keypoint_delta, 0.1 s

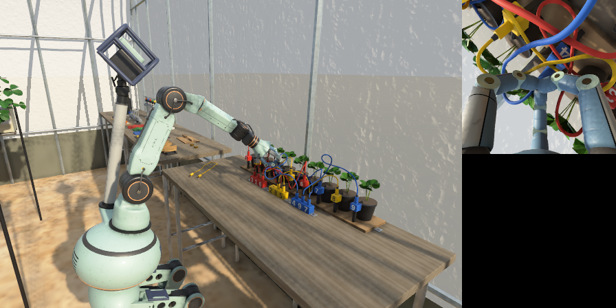R 230 436 1271, 77 63 6, -33 32 89, 0, tips 0 -8 133, 5 3 130, -8 7 134. Base. Camera 561, 0 30 96, 100 1 0

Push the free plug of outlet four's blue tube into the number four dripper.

R501504500504495486493506515t500520483i480488479m525483472 B500500500
